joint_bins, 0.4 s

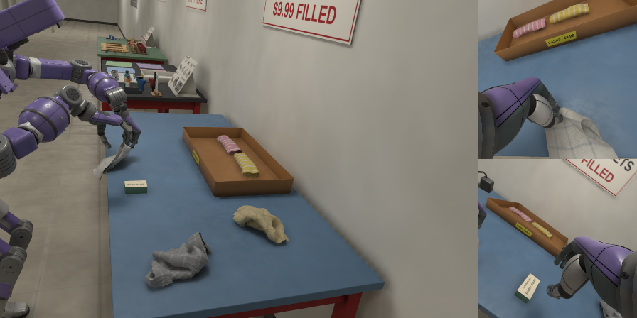R joints 60 66 -24 138 43 -76 50, 483 -223 205, 27 5 -96, 96 9 28, 45, tips 14 17 124, 21 77 125, 4 77 125, -12 78 122. L joints 113 33 -96 98 66 -74 94, 537 65 72, -26 -25 -93, -88 -33 34, 0, tips 13 -42 124, 16 -56 124, 6 -45 63, -10 -43 56. Torso joints 402. Base. Camera 427 -1517 694, 34 86 -37, 94 -32 12

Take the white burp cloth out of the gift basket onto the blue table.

81 129 128 144 71 164 149 131 129 127 128 128 129 128 128 130 128 128 130 128 125 119 130 107 138 132 105 0 128 128 128 128 128 128 128 128 128 128 128 128 128 128 128 128
